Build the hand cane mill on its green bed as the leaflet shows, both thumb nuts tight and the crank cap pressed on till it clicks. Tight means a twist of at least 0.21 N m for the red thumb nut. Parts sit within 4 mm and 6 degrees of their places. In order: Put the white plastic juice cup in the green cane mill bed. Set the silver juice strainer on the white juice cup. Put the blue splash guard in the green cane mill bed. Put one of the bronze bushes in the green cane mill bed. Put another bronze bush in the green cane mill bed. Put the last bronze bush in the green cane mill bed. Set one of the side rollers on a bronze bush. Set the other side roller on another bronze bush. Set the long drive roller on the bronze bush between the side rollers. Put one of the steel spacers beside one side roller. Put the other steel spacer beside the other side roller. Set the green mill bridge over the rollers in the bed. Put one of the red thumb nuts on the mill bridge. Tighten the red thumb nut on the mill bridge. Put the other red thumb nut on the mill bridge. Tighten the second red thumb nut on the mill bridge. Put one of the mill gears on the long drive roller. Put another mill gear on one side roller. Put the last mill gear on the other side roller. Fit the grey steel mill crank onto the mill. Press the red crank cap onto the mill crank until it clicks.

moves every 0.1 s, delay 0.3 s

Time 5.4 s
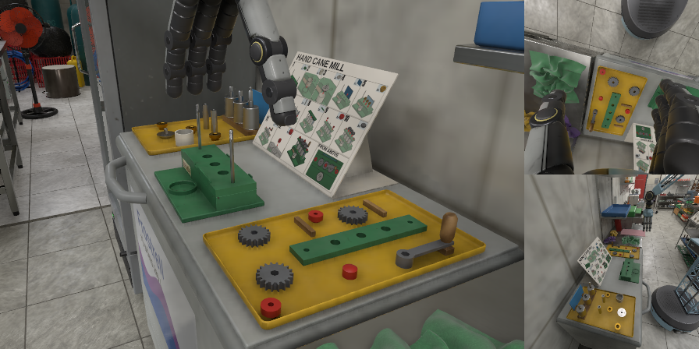C523 R492527374501600500440500580152t500408676i530590678m500590678r470590678e396392368

hold
B500500503
B500500512
B500500525
R500500502 B500500537
B500500548
B500500558
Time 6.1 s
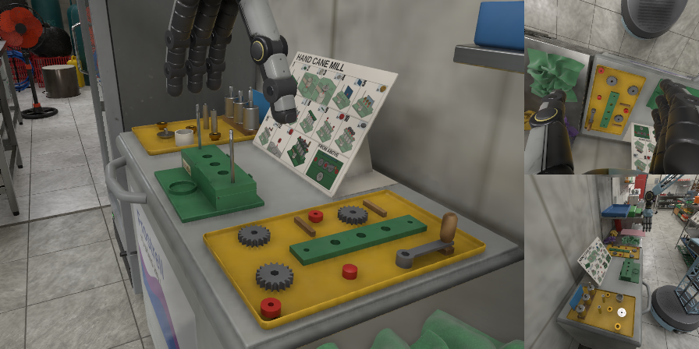C523 R492527380501600500437500577152t500408676i530590678m500590678r470590678e397392370

R499500501 B500500565
B500500570
B500500574
B500500575
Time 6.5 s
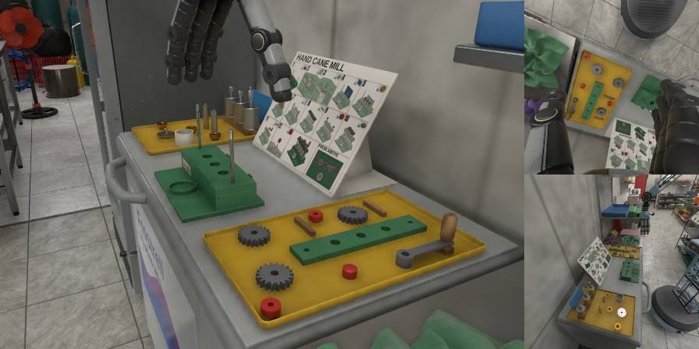C523 R488528406501600500425500566152t500408676i530590678m500590678r470590678e396393381

B500500574
B500500570
B500500564
B500500556
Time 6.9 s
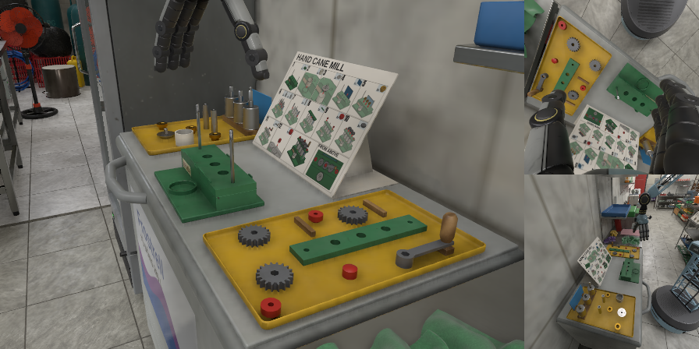C523 R477528439501600500413500549152t500408676i530590678m500590678r470590678e393392395

B500500547
B500500537
R501500499 B500500524
B500500511
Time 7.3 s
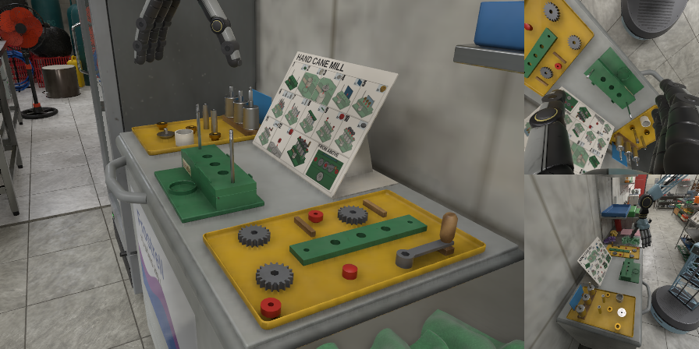C523 R464528462501600500406501533152t500408676i530590678m500590678r470590678e388392405

R501500498 B505500503
B517500500
B531500499
R501501504 B543500499
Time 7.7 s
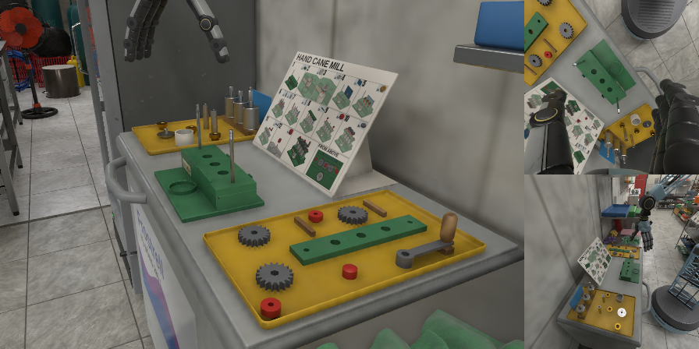C523 R460527468501600500404501529152t500408676i530590678m500590678r470590678e386392408

B553500499
B560500499
B563500500
B562500500
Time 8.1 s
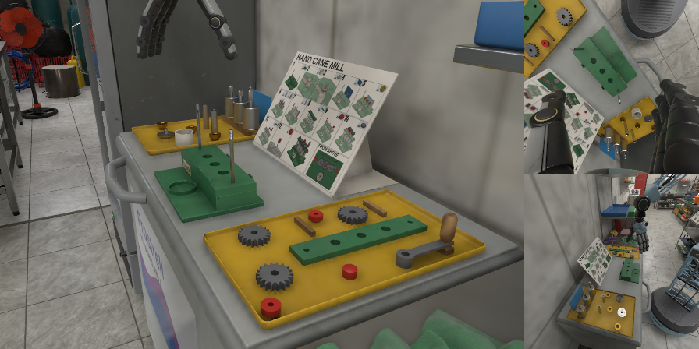C523 R465527484501600501404500529152t500408676i530590678m500590678r470590678e391392423

B558500500
B550500500
B540500500
B527500500
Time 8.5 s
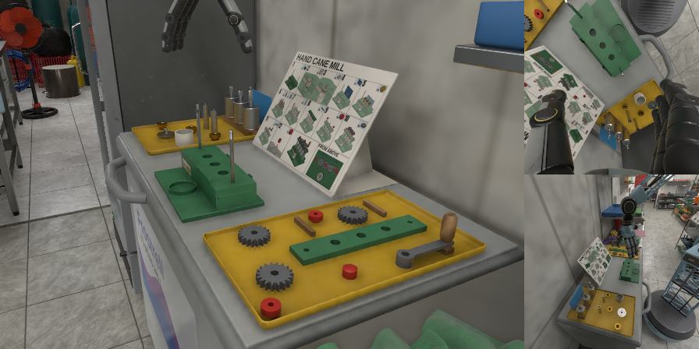C523 R472528509501600500404500529152t500408676i530590678m500590678r470590678e399392448

hold
hold
hold
hold
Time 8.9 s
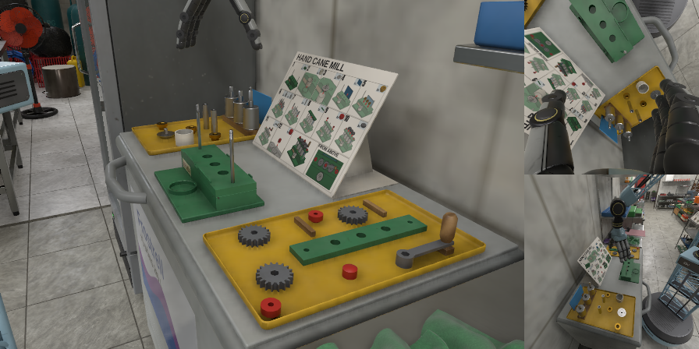C523 R476528521500600500404500529152t500408676i530590678m500590678r470590678e402393460

hold
hold
hold
hold
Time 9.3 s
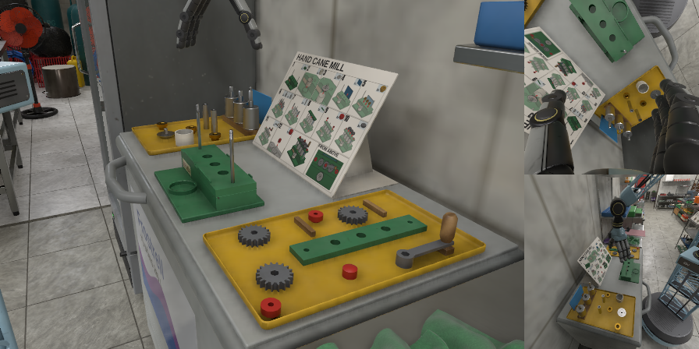C523 R476528521500600500404500529152t500408676i530590678m500590678r470590678e402392459

hold
Ri500505498r500505498
Ri500516492r500516492
Ri500522488r500522488
Ri500522486r500522486
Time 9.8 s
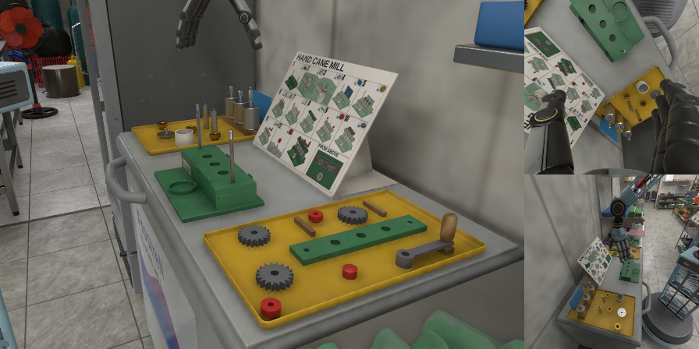C523 R476527520501600500404500529152t500408676i530590678m500590678r470590678e402392459

Ri500516489r500516489
Ri500512491r500512491
Ri500508494r500508494
Ri500505496r500505496
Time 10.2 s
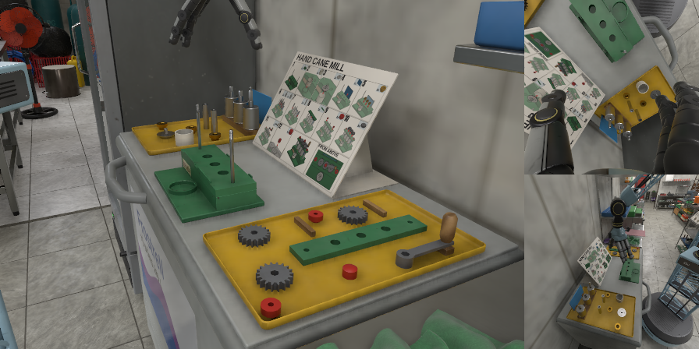C523 R476527520501600500404500529152t500407676i530614665m500590678r470614665e402392459

R499500501t500501500m500499500
R493504508500499500500t500505500m500495500
R484508518500498500500t500508500m500492500
R473514531500497501500t500510500m500491500
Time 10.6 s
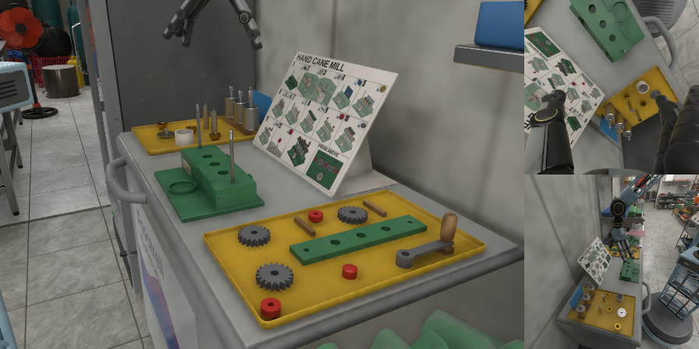C523 R476527520501600500404500529152t500407676i530625657m500590678r470625657e402392459

R466518541500496501500t500510499m500491499
R461521546500495501500t500509499m500490499
R460522547500495502500t500507500m500490500
R460523546501495502500t500506500m500490500
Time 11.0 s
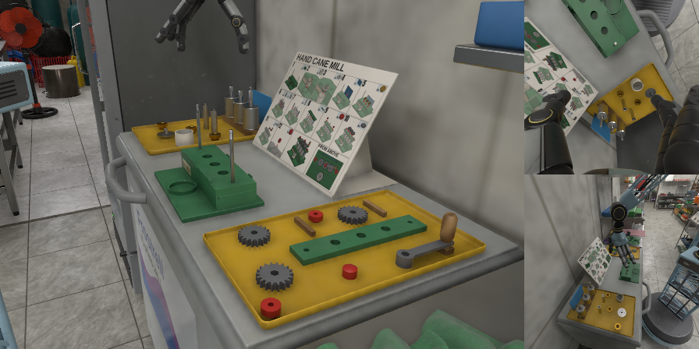C523 R466533532500600500403499525136t500419676i530625657m500578678r470625657e403394465

R462525545501495501500t500507500m500489500
R468525538501496501500t500507500m500489500
R475524529500497501500t500508500m500489500
R487522515t500508500m500489500
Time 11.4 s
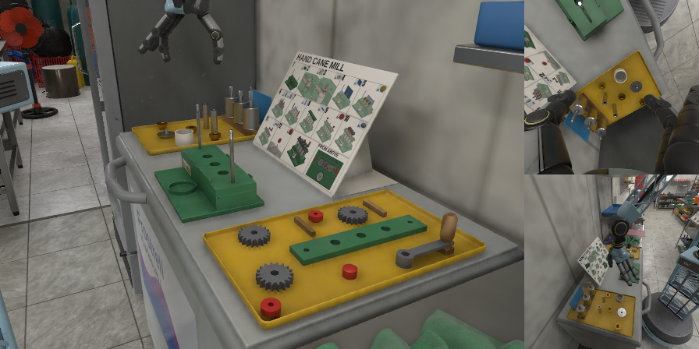C523 R449543552498600500402498518114t500427676i530625657m500565678r470625657e405399477

R495520505t500508500m500489500
R499513500t500509499m500490500
R500504499501500500500t500509499m500495500
Rt500509500m500496500
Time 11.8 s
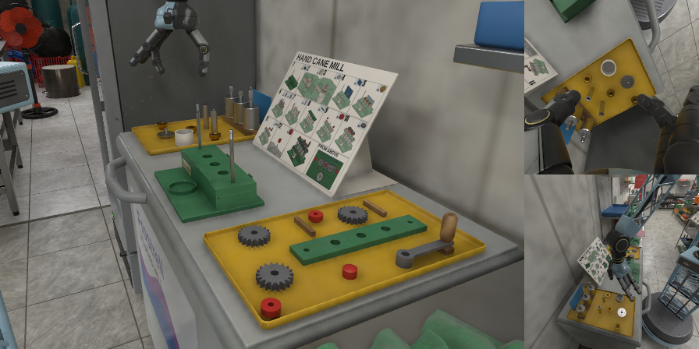C523 R442553560497600500401497516092t500436676i530625657m500551678r470625657e408404485

Rt500509500
R501500500t500509500
Rt500505500i500499501m500490499r500499501
R500500500t500501500i500499500m500499500r500499500
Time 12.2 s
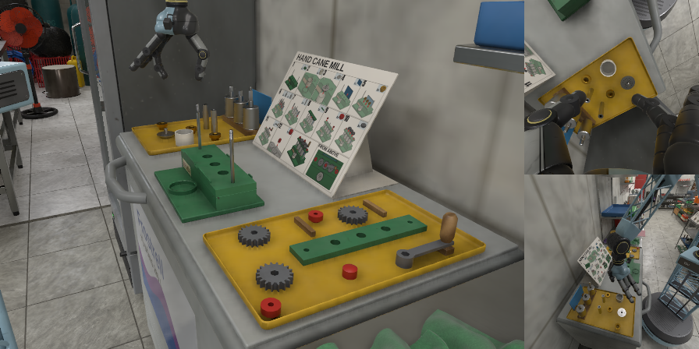C523 R442554560497600500401497515076t500446676i530625657m500545678r470625657e409404485

Rt500502500m500502500
R500501499t500503500i500502498r500502498
R501508495
R501519490
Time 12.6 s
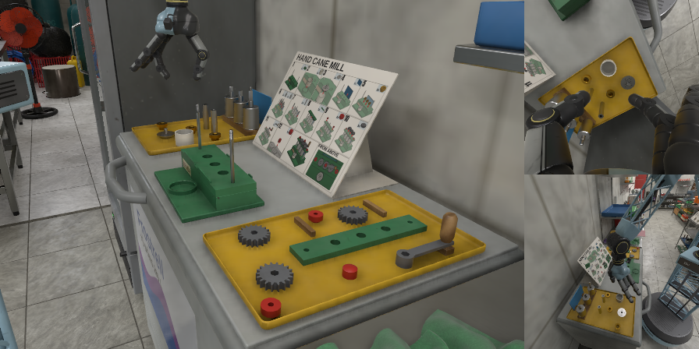C523 R443554560497600500401497515069t500450676i530621660m500542678r470621660e409404485

R501534489
R502546490
R501554493
R500555495
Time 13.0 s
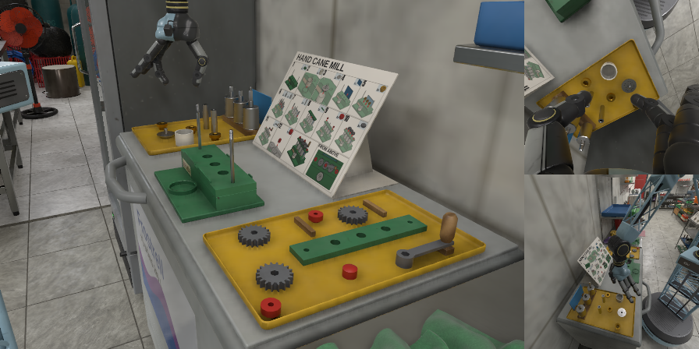C523 R443562557497600500401497515068t500453676i530623659m500544678r470623659e412407487

R500548497
R500538499
R500526500
R499518500
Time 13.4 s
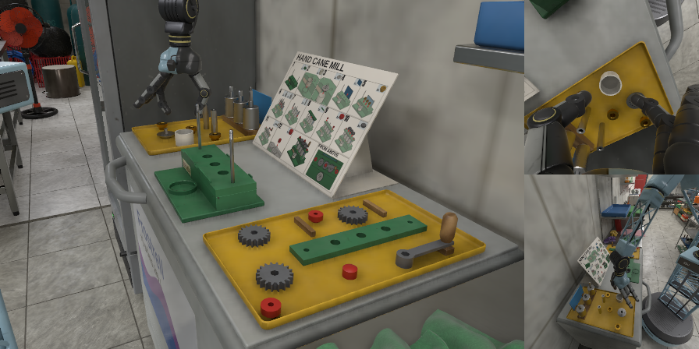C523 R443584555496600500401496515068t500453676i530623659m500544678r470623658e421418496

R499514500
R500513499
R501509500
R500503500
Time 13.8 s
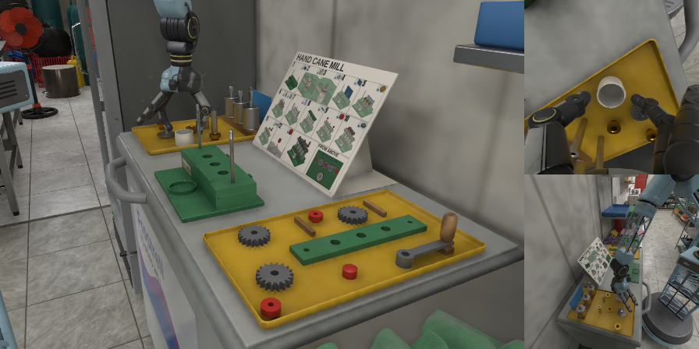C523 R443593555496600500401496515068t500453676i530623659m500544678r470623658e424424501

hold
hold
hold
Rt500501500i500502498m500499500r500502498
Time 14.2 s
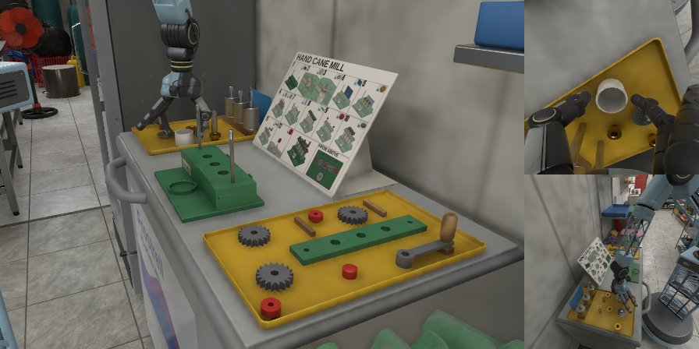C523 R443595555497600500401497515068t500453676i530623659m500544678r470623658e424425502

Rt500505500m500495500
Rt500508500m500492500
Rt500511500i500502498m500490500r500502498
Rt500512500m500489500
Rt500501500m500499500
Rt500504499i500501499m500492498r500501499
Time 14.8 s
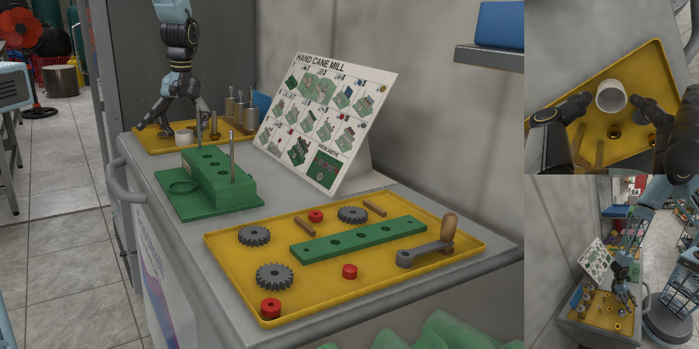C523 R443595555497600500401497515057t500458676i530622659m500539678r470622659e424425502

Rt500509497i500497502m500483495r500497502
Rt500513496i500494505m500479494r500494505
Ri500493505r500493506
R500498500t500514497i500495504m500479495r500495504
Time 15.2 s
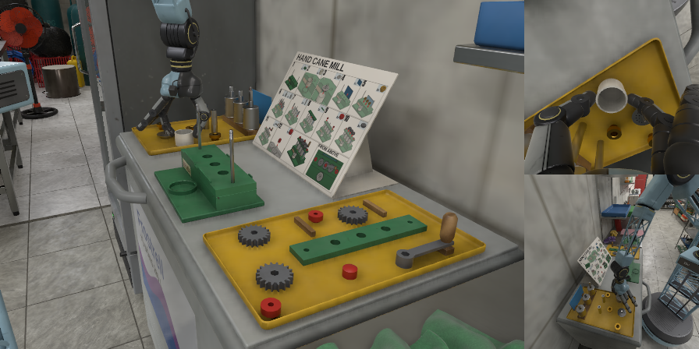C523 R443595555497600500401497515050t500462676i530621661m500535678r470621660e424425502

R500491500i500496503r500495503
R500481500i500499501r500496503
R500468499
R500460496500501500500
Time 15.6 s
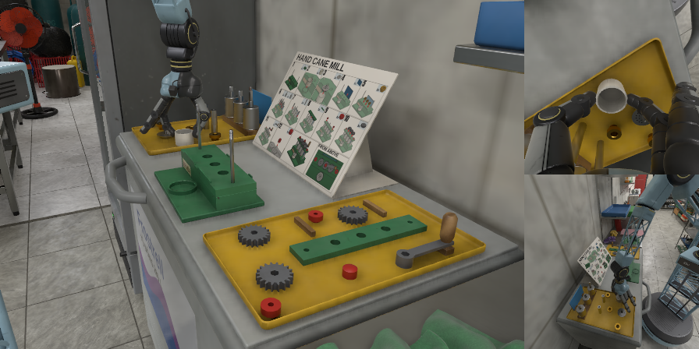C523 R443595555497600500401497515048t500463675i530609670m500535677r470612667e424424502

R498456488500503500500
R496457477500505500500
R494468463500509501500
R492481452500511501500
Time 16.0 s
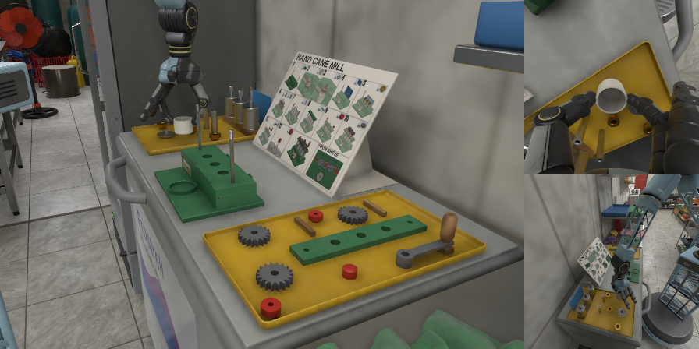C523 R443581553497600501401497516048t500463675i530609670m500535678r470608670e418414493

R492492445499513501500
R492497442499514500500
R493499442500514500500
R496500442500514501500
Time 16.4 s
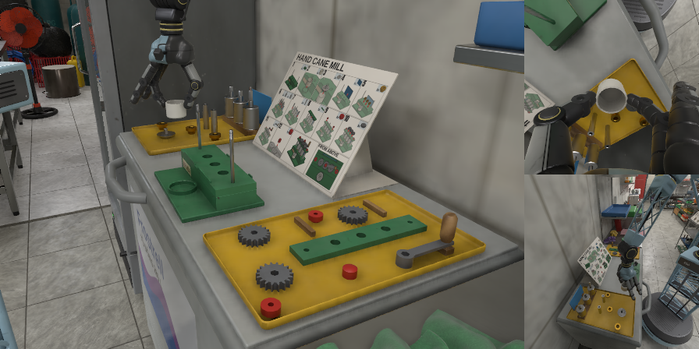C523 R440569537497600502404497529048t500463675i530609670m500534678r470608670e411402479

R503500442499515501500
R510500443499516500500e496492477
R517499446499516500500e500494477
R523500448499516500500e505497476
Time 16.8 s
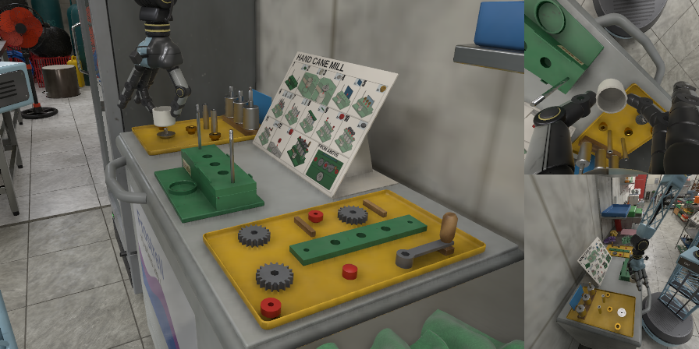C523 R438569512497600503413496549048t500463675i530609670m500535678r470608670e407397467

R527501450499516500500e508500477
R527503452500516500500e510502479
R522507460500514500500e513505484
R517512470499510500500
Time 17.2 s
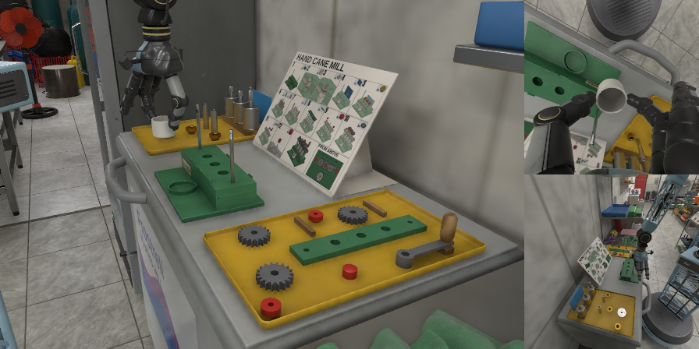C523 R446569489498600503427496568048t500463675i530609670m500535678r470608670e409395456

R510516484499505500500
R503517495
R500512499
hold
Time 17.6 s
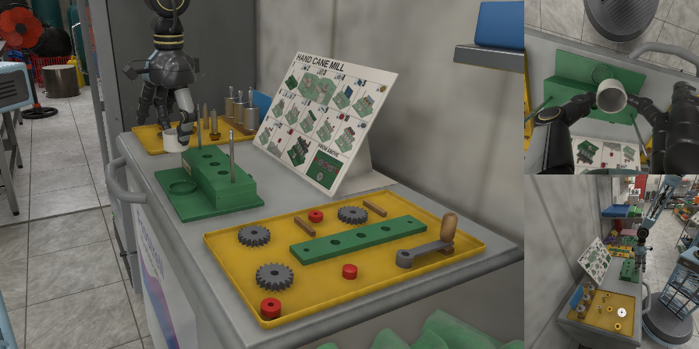C523 R454573474498600503440496580048t500463675i530609670m500534678r470608670e416398451

hold
hold
hold
hold
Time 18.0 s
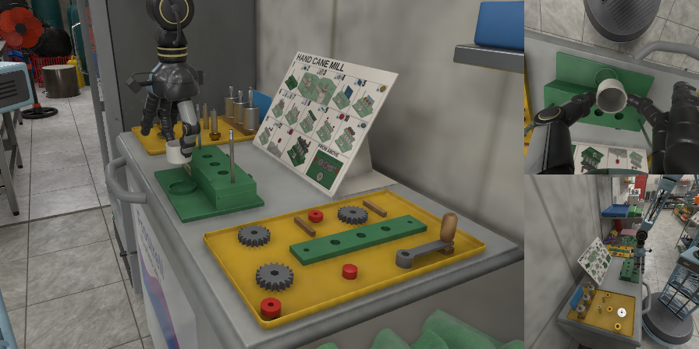C523 R455577473498600503441496580048t500463675i530609670m500534678r470608670e418400452

hold
R502505495
R503511490
R503519491500500501500
R501523497
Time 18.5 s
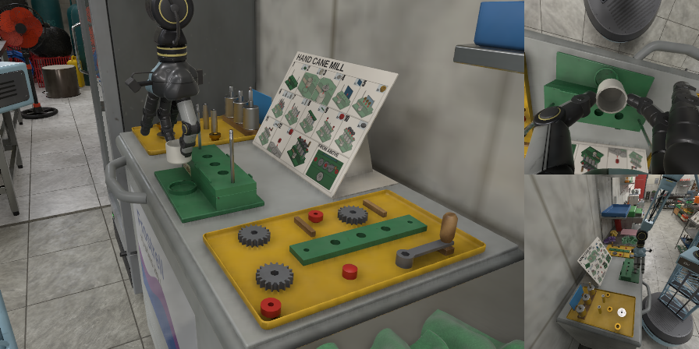C523 R455577473498600503440497580048t500463675i530609670m500534678r470608670e419400452

R500524500
R500521500
R500512500
R500504500
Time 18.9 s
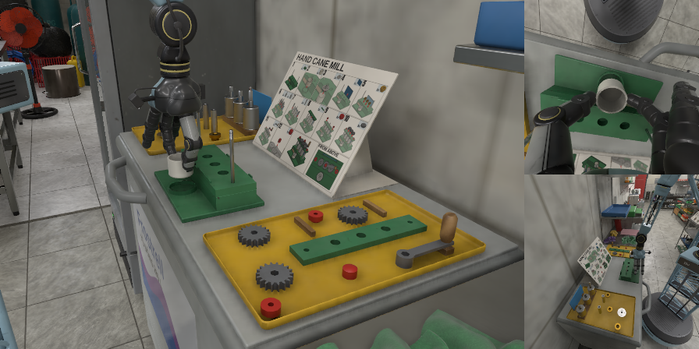C523 R456587470497600503440496580048t500463675i530609670m500534678r470608670e428407453

hold
hold
hold
hold
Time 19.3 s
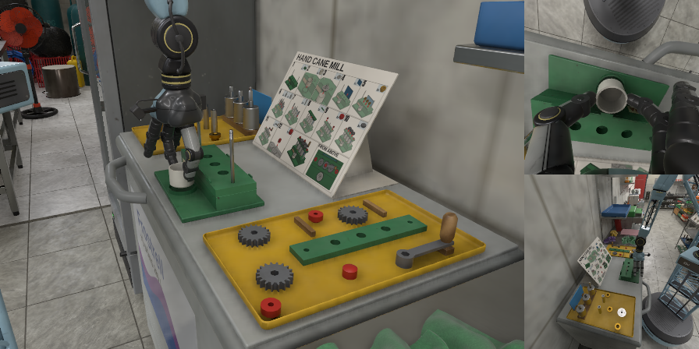C523 R456590470497600503440496580048t500463675i530609670m500534678r470608670e431409454

hold
R500502501
R500503501
R500504500
R500504499
R500505500
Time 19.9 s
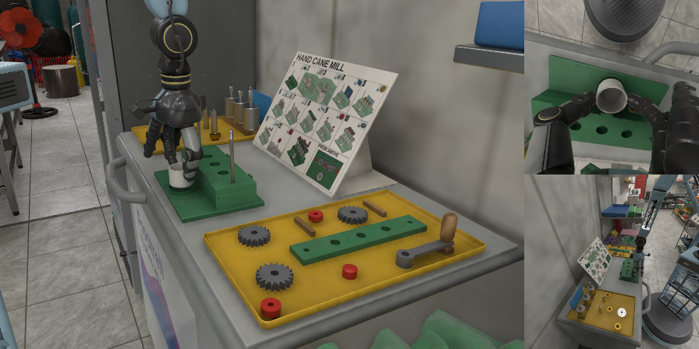C523 R456590471497600503440496580048t500463675i530609670m500534678r470608670e431410454

R500505500
R500505500
R500504500
hold
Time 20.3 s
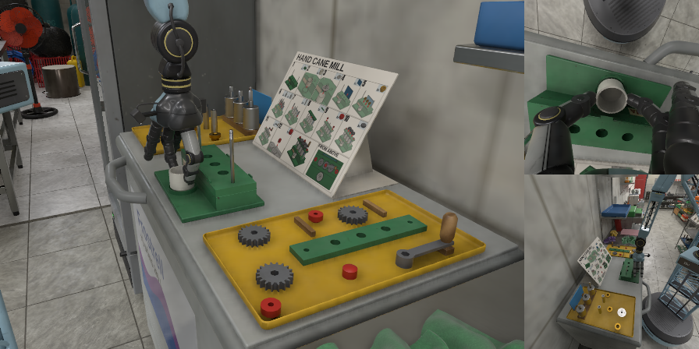C523 R456592470497600503440496580048t500463675i530609670m500534678r470608670e433411455

R499501500
hold
hold
Rt500510498i500499500m500484496
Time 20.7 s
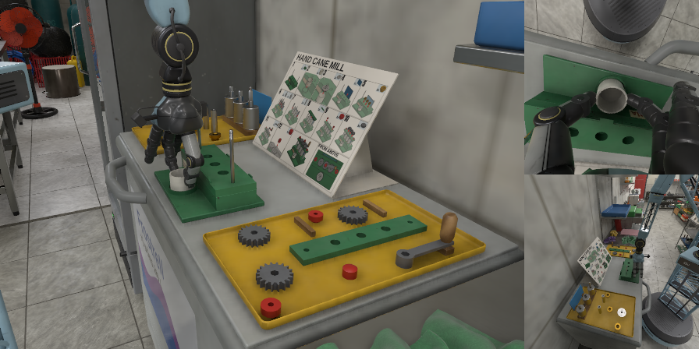C523 R456594471497600503440496580048t500463675i530609670m500534678r470608670e434412455

Rt500503499i500499500m500494499
Rt500499500i500501500m500501500
Ri500501500
Rt500499500i500500501
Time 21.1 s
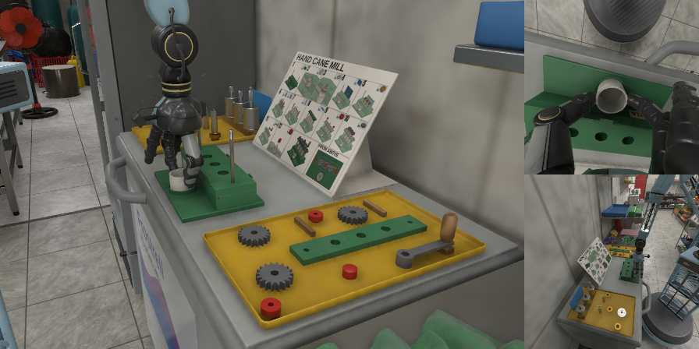C523 R456594470497600503440496580049t500462675i530607670m500535678r470608670e434412455

R500500500i500500501m500501500
R500499500t500497500m500503500
R500496500t500493500i500506496m500507500r500505496
R500489500t500492500i500512491r500511492
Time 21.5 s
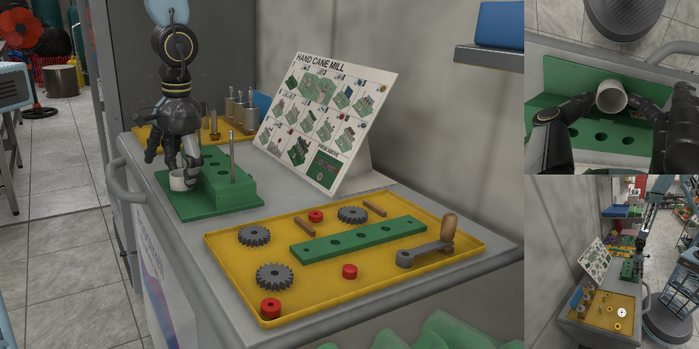C523 R456594470497600503440496580053t500461675i530608670m500537678r470608670e434412455

R500483501t500495500i500512491
R498480504i500509493r500508494
R494480509500499500500i500509493r500505496
R486483522500498500500i500505496r500505496
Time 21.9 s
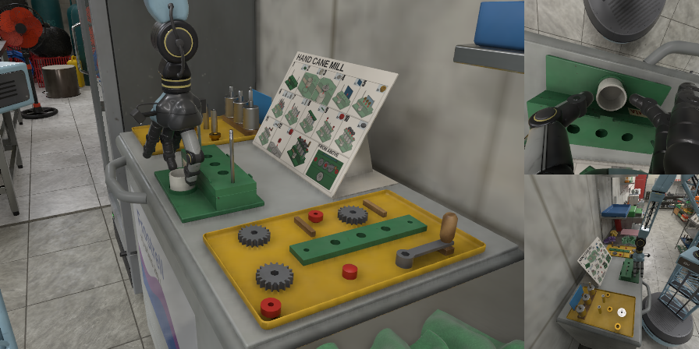C523 R456590471497600503440496580065t500454675i530616665m500543678r470615665e430409454

R477486534500497500500i500503497r500505495
R471489544500496500500r500505495
R469492548499496500500r500505496e479493529
R469494549499495500500r500505496e484496525
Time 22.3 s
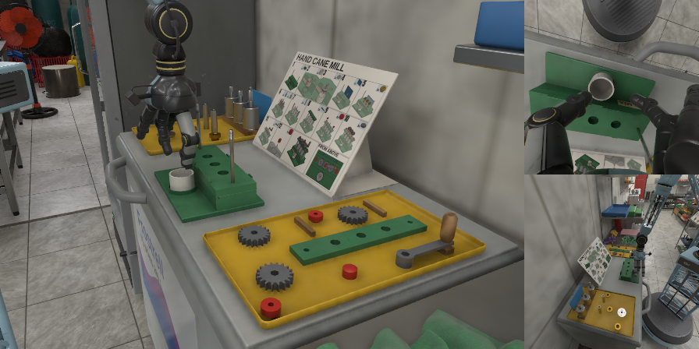C523 R452583477497600503439496579066t500454675i530623658m500543678r470620661e424404455

R471495550500495500500r500505496e486498524
R474495552500495500500e484499527
R476495555500495500500e483501530
R480495558500495499500e484502530
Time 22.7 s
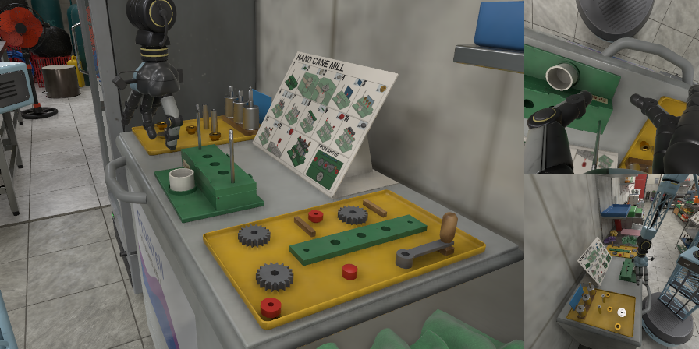C523 R438579500498600502433497574066t500454675i530624657m500543678r470624658e414401470

R484495558500496499500e487504530
R489495560500496500500e490507528
R492496561500496500500
R494496561500495500500
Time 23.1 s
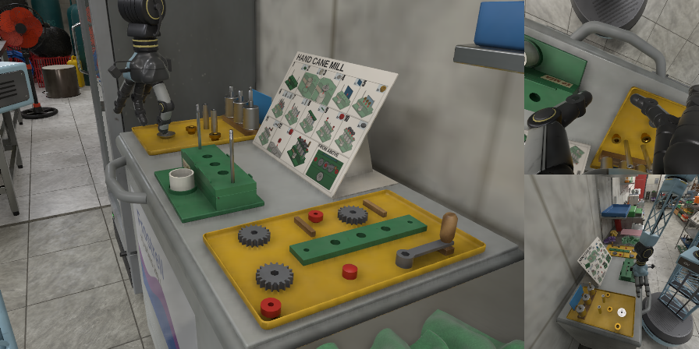C523 R429577524499600501428499570066t500454675i530624657m500543678r470625657e406402484

R496496561500495500500
R498498560500496499500
R499501558501496499500
R498505548501496499500
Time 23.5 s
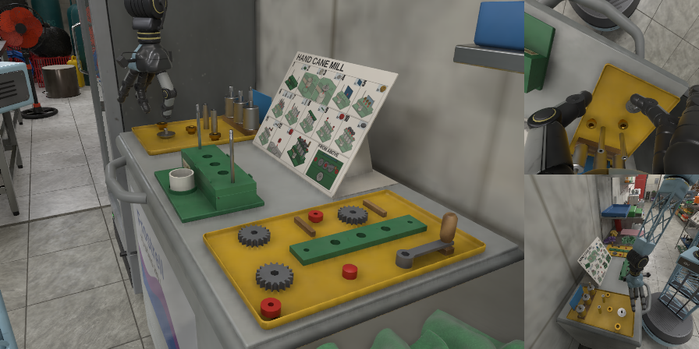C523 R426575550499600500424499565066t500454675i530624657m500543678r470625657e404407496

R499509534
R500514518501499500500
R500517507
R500513500
